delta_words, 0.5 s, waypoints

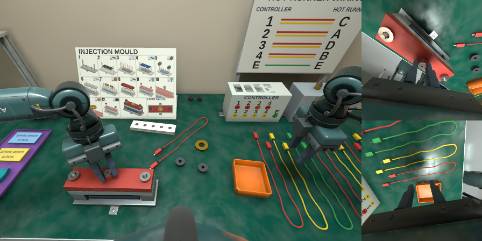R 323 384 287, 1 100 0, -1 0 -100, 40. L -190 401 231, 12 97 -21, 88 0 48, 21. Base. Head 0 43. Camera 526, 0 68 73, 100 0 0

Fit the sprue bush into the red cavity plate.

R right 0 L down 13 tipaway 0 close 21 B500500500
